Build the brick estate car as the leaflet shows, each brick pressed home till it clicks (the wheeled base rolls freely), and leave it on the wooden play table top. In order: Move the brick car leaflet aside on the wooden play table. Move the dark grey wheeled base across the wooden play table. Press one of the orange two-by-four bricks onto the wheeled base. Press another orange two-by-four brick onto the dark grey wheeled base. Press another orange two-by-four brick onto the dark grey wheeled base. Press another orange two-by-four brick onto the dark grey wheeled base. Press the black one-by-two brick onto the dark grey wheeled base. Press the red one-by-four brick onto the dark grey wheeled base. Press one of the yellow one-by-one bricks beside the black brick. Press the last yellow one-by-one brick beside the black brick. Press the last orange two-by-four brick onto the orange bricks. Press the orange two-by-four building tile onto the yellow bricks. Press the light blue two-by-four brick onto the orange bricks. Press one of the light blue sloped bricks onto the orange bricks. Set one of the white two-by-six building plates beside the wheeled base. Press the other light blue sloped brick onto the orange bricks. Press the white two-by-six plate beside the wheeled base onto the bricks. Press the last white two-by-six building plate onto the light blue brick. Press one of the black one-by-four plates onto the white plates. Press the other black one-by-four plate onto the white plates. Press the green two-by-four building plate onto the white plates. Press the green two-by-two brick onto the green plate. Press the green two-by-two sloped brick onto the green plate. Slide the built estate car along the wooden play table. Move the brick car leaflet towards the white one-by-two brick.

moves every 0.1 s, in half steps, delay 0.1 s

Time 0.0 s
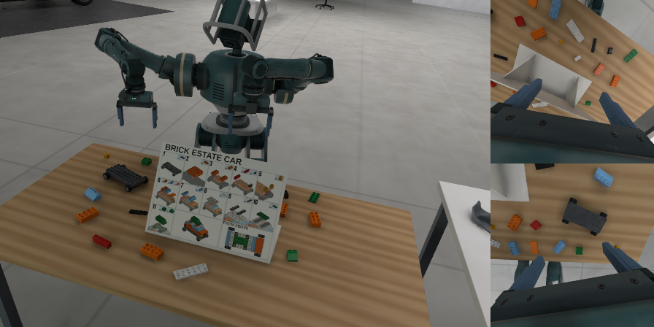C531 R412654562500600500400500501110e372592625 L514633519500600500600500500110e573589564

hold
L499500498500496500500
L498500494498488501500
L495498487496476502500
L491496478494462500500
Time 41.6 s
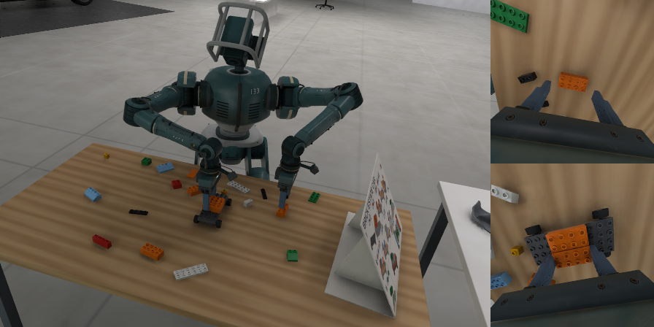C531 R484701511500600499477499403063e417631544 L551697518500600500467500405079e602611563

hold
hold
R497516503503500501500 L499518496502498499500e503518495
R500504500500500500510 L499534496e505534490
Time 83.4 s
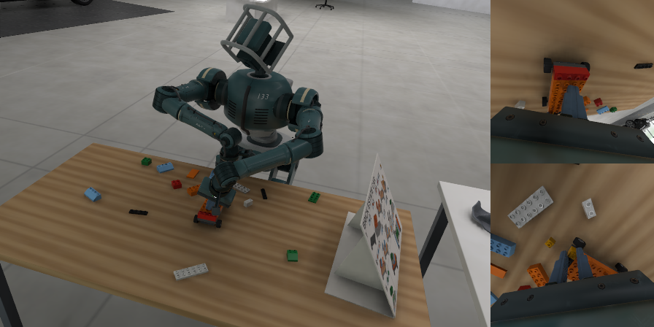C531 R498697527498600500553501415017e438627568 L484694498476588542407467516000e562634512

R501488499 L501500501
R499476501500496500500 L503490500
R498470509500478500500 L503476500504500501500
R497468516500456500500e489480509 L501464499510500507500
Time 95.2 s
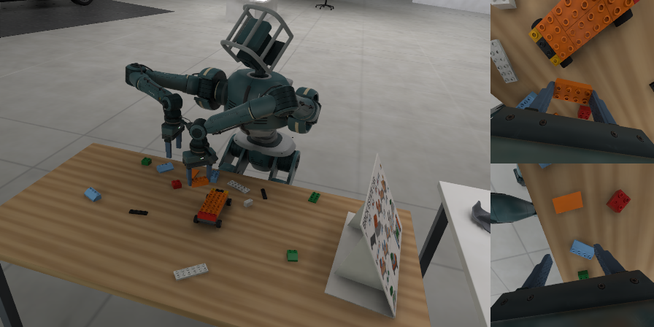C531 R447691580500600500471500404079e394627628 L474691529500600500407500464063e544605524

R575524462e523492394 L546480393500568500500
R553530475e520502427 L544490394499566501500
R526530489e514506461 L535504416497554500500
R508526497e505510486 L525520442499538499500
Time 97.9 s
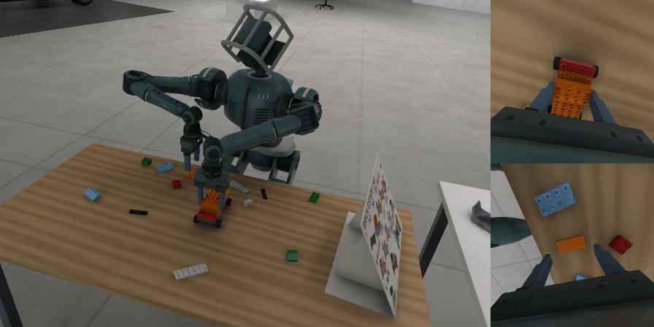C531 R462699573500600500471500404079e398628611 L486695502500600499403501524063e555616516

R503518500 L501516501501500499500
R504536501500498500500 L500504500500500500510
R504544501 L499500499
R503542503
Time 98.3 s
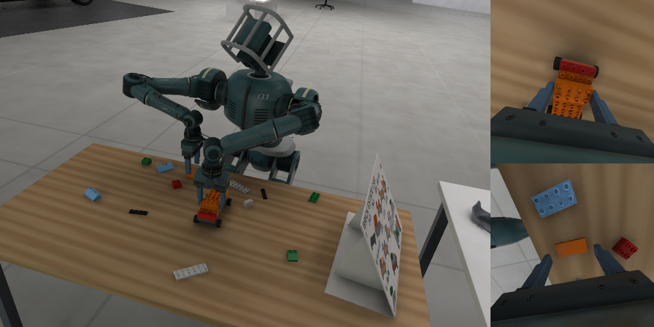C531 R462705573500600500473500404079e398632609 L486696502500600499403500524073e555616516

R501532501
R500520500500500500460
R500510500500500500460
R500504500500500500460
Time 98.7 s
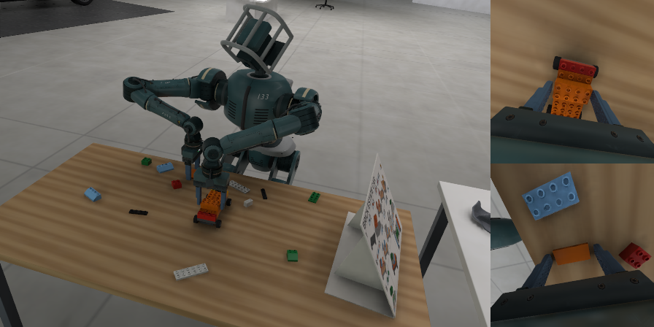C531 R463710573500600500472500404070e399634608 L486695502500600499403501524073e555616516

R500500500500500500460
R500500500500500500460
R500500500500500500490
R500500500500500500490
R500500500500500500490
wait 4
R500488500 L501490501
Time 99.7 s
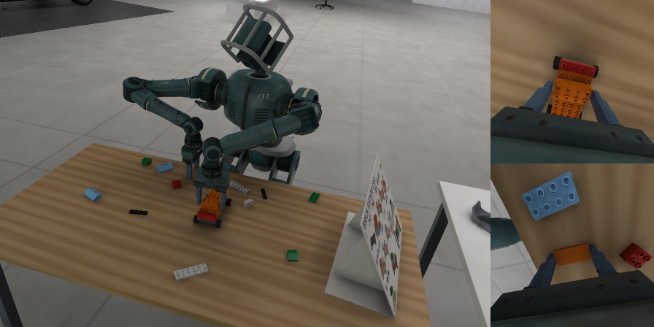C531 R463710573500600500472500404063e399634608 L486695502500600499403501524073e555616516

R503474497500496500500 L506478500
R512456484500484500500 L517462496
R520444466500468500500 L535450491
R534444442500444500500e530464446 L560442484
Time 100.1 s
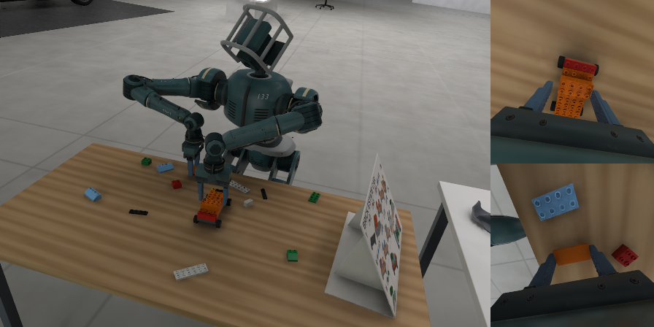C531 R465701570500600500484500401063e400630606 L489688501500600499403500523073e560612516

R547452421500422500500e546468425 L578438479
R555464412500412500500e555480418 L589438476
R556472411500412500500e560488422 L594442477
R555476409499412499500 L590444478
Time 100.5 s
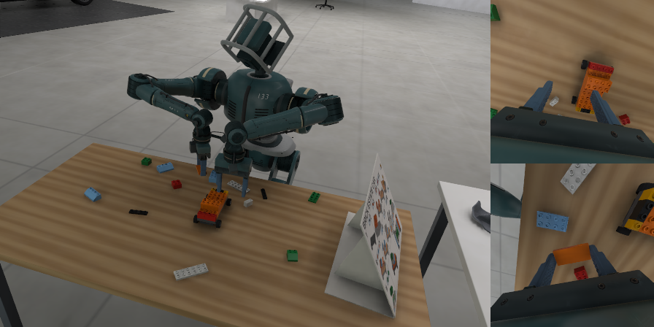C531 R475693552500600500542500409063e411625589 L507675497500600499403500523073e578605518

R555476409499410499500 L583452480e575484519
R554480411499410499500 L567460482e559488518
R551486414499412499500 L550470486e545494513
R543504428499428499500 L533480490e529498507
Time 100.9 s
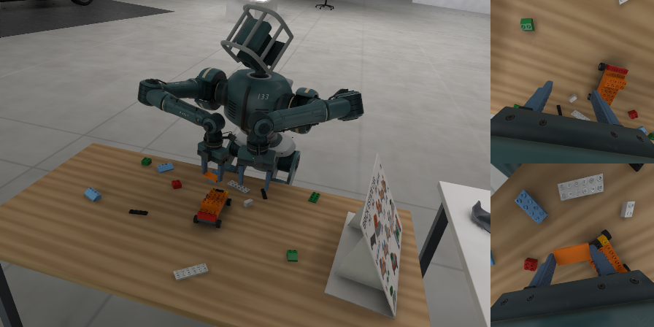C531 R487689533500600500589500454063e425626576 L522666493500600500403500523073e592603521

R530520449499448499500 L518488495500500500500e517498505
R514528472499472499500 L507496498e507498504
R504526490 L503500500
R499518499
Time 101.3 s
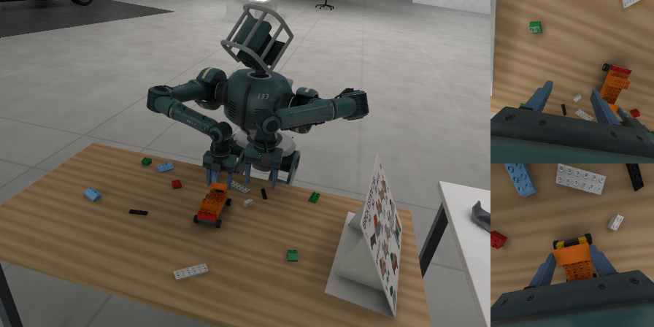C531 R491694526500600500597500477063e431629571 L525665492500600500403500524073e594603522

R499508501
hold
R500502500
hold
hold
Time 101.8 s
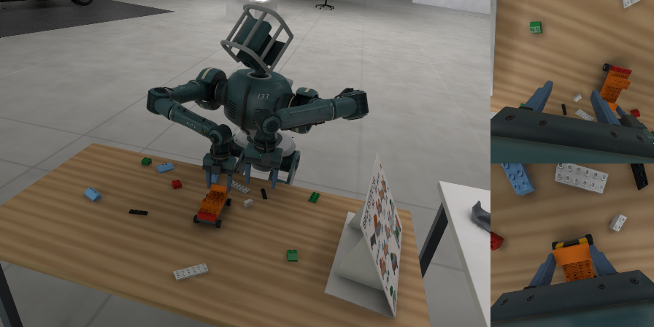C531 R491695526500600500597500477063e431630571 L525665492500600500403500523073e594603522

hold
R501504499499500501500
R501508499
R501510499
R500510500
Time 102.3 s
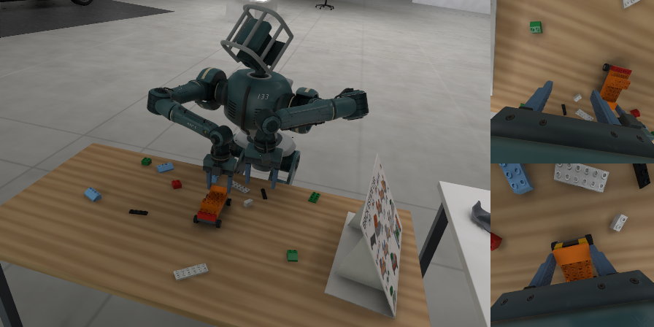C531 R491696526500600499597500477063e431631571 L525665492500600500403500523073e594603522

R500512500
R499514501501500501500
R499520501
R497524503
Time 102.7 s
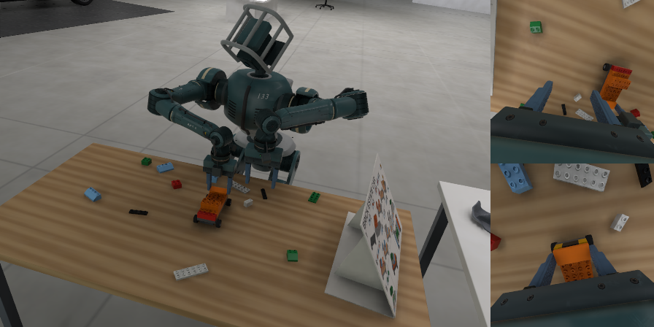C531 R491697526499600499597501477063e432631571 L525664493500600499403500523073e594603522

hold
hold
hold
hold
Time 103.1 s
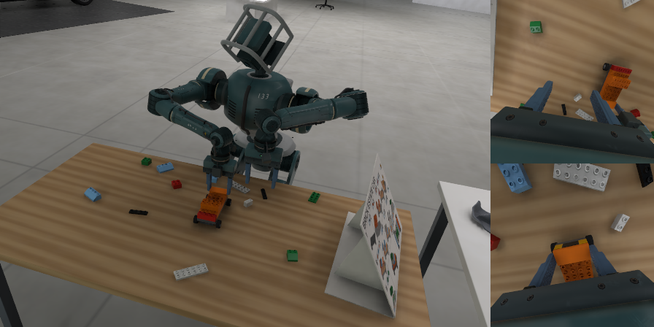C531 R491697526499600499597500477063e432631571 L525665493500600499403500523073e594603522

R497522503
R497526503
R497532506
R496528504504500501500
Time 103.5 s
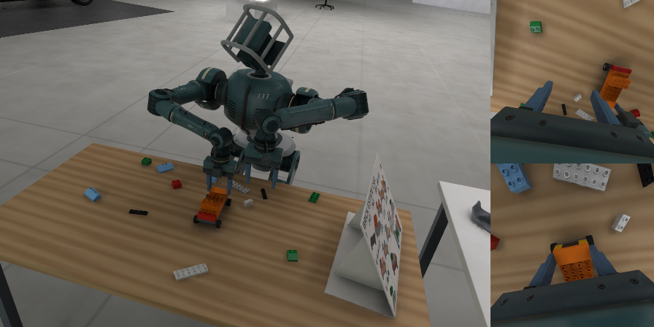C531 R491697526499600499597500477063e432632571 L525664493500600499403500523073e594603522

R497528503
R497528503
hold
hold
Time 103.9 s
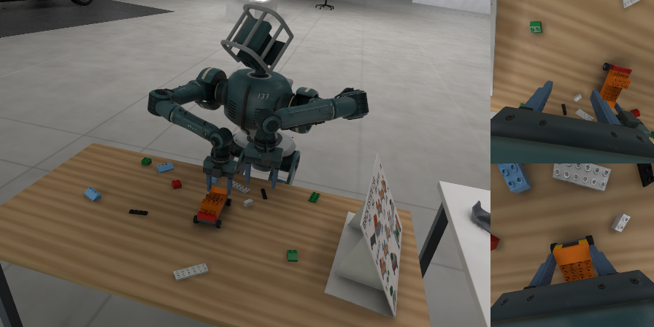C531 R491697526499600499597500477063e432632571 L525664493500600499403500523073e594603522

hold
R499514501501500501500
R500502500500500500510
R500500497500500500509
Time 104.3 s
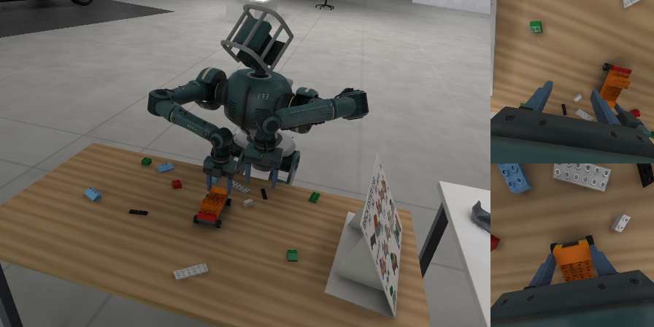C531 R491697526499600499597500477064e432632571 L525665492500600500403500523073e594603522

hold
R500498500
L499500501500502500506
R499488501 L493504510500506500500
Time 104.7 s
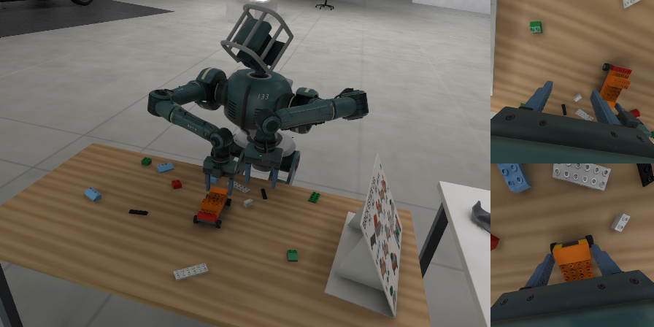C531 R491697525499600499597500477072e432632571 L525664492500600500403500524073e594603522

R495476506500504500500 L487508523500514500500
R477468520500522500500e475474518 L477514544500524500500
R455470538500542500507e452472535 L466520564500536500500
R429478557500562500500e428478556 L455526586500548500500
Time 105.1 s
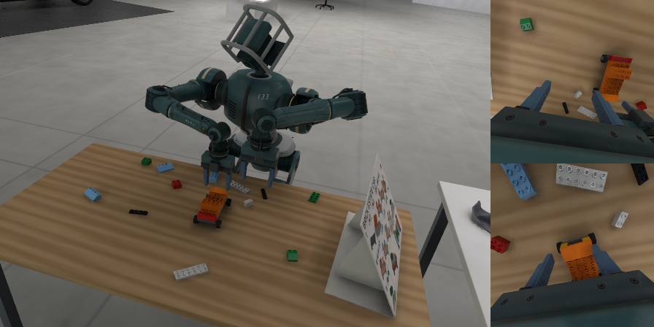C531 R486691529499600499592500462075e426627575 L520667501500600500408500540079e592603521

R413490572500578500500e415486574 L446532605500558500500
R405498578500586500500e412490588 L441534613500564500500
R404500580500588500500e423490595 L441534613501566499500
R404502580503588500500 L441534613501566499500
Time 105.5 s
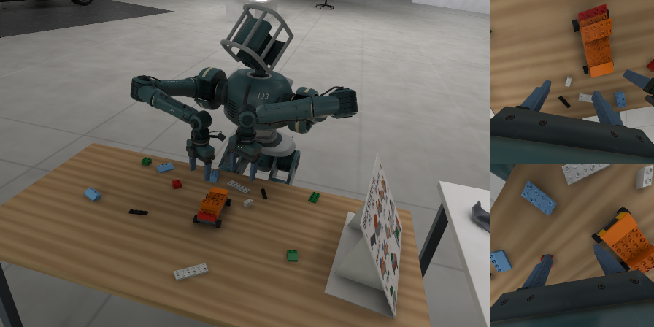C531 R467690545500600498555499416079e409625593 L508674524500600499435501576079e581602520

R405502581503588500500 L439534615501564501500
R402502581501590501500 L439536615501564501500
R402502581500590500500 L441536613500564500500
R404502580501588499500e464512635 L442540612500564500500e389512518
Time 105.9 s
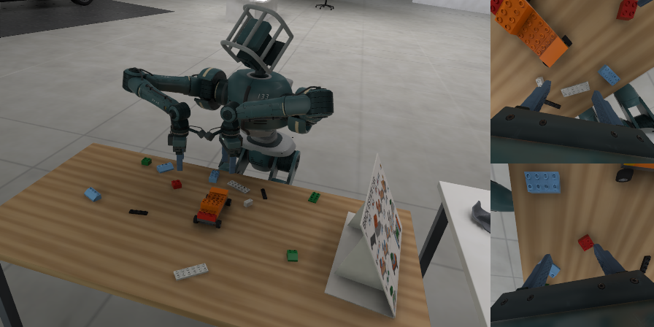C531 R447690562500600499492499400079e396627618 L495681548500600499478501598079e560603520

R405502581503586500500e478514634 L444546606501560501500e388520526
R410502575503582500500 L457552583501546501500e410526522
R417502571501576501500 L472554555501532501500
R432502557501562501500 L486546525
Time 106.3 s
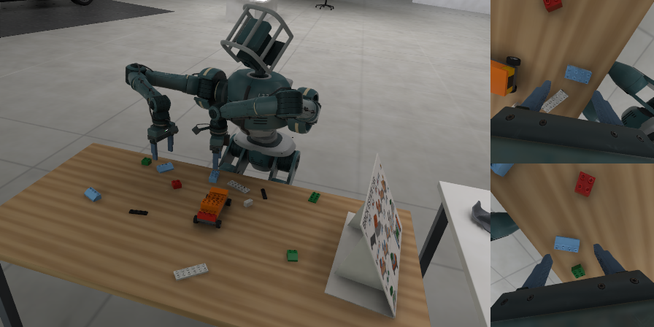C531 R428690579500600499437500423079e393631646 L486692567500600500514500599079e540608525

R447500544501548501500 L496534507500504500500
R465500527501532501500 L499520499
R481500515500518500500
R492500506
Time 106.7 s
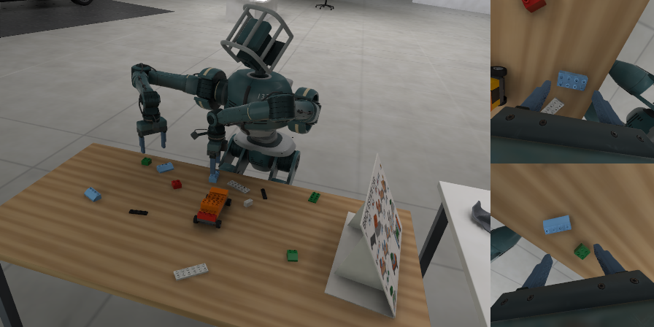C531 R419690585500600500419500442079e395634657 L485697568500600499516500599079e538611525

R499500501500502500500
R500500500
hold
L500504500
L499518499
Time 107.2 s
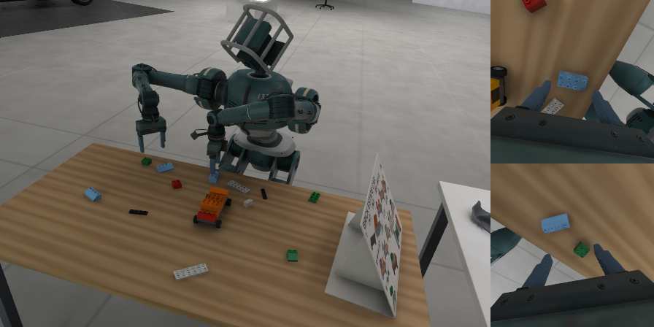C531 R419690586500600500418500443079e395634658 L485697567500600499515500599079e538611525

L497532500500498500500
L497542500
L499544499
L501532499
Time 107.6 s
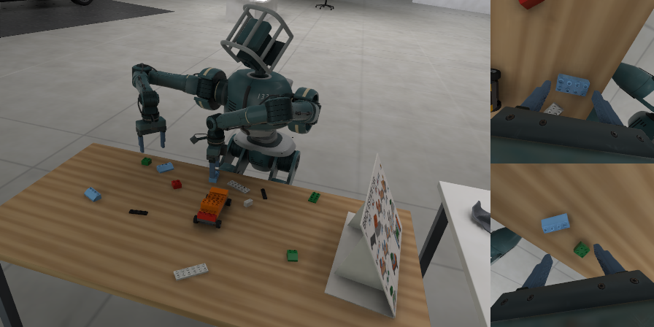C531 R419690586500600500418500443079e395634658 L484704567500600500515500599079e535615525

L500518500501500501460
L500508500500500500460
L500504500500500500460
L500500500500500500460
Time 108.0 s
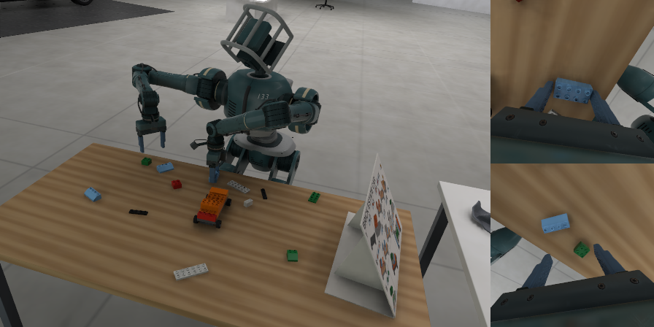C531 R419690586500600500418500442079e395634658 L484708567500600500515500599063e534617525

L500500500500500500490
L500500500500500500490
L500500500500500500490
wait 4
R510500495 L500488500
R521502489 L500474497500498500500
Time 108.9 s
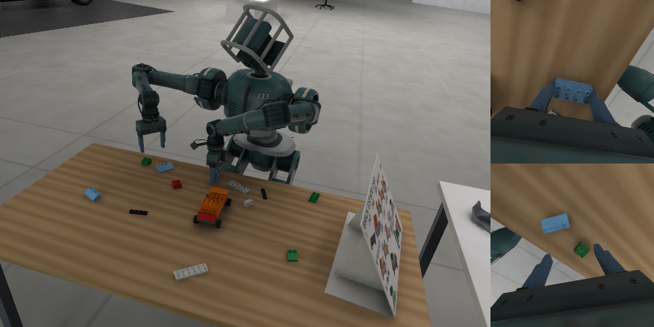C531 R420690585500600500418500443079e395634657 L484707567500600500515500599063e535616524

R537504483 L500458482500488500500
R550508475 L502446464500474500500
R554516473 L504442433500450500500
R546524476e494488446 L504444406500430500500e564464485
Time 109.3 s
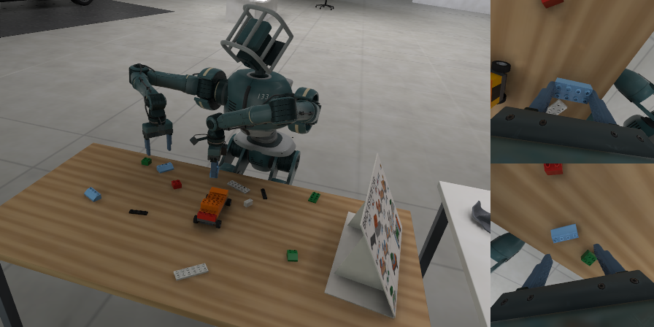C531 R429692581500600500418500442079e393632647 L485696559500600500494500600063e542611522

R526528486 L504452391500420500500
R508524497500500500500 L507460388500418500500
R500516500 L507466388500418500500
R500506500 L506466386500418500500
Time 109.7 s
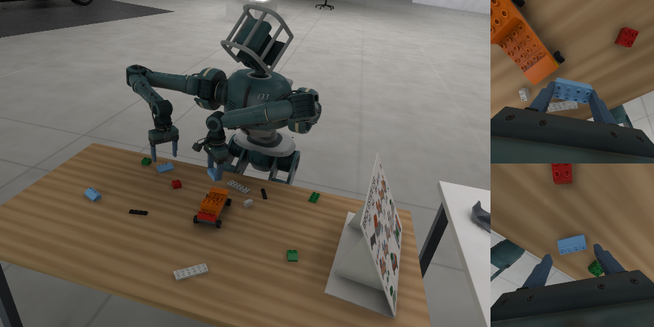C531 R433697579500600500418500442079e393632643 L486687536500600500439499579063e555606520

L507470388499416499500
L506478392499420499500
L505496411499436499500
L504514436500454500500
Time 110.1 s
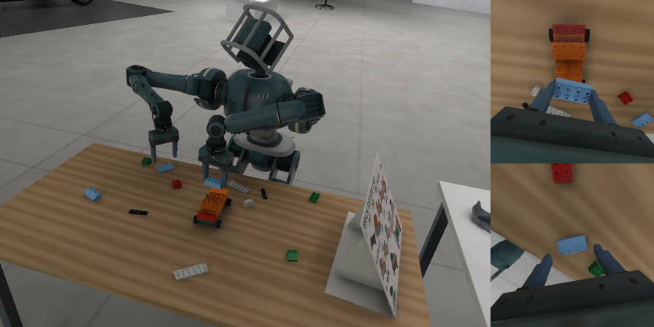C531 R433697579500600500418500442079e393632643 L488683514500600500406500534063e559606519

L503524467500476500500
L498524490
L497518500
hold
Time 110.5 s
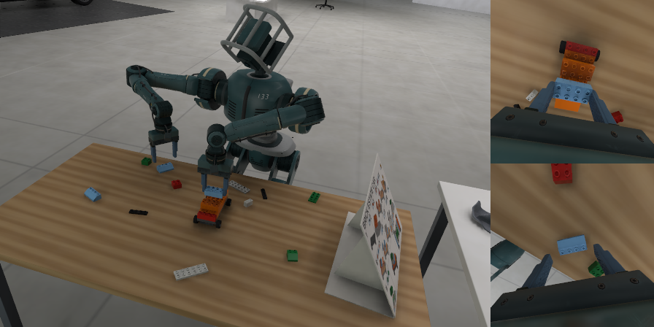C531 R433697579500600500418500442079e393632643 L488687509500600500403500524063e559609518

L501502501
hold
L500500500
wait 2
L499508501
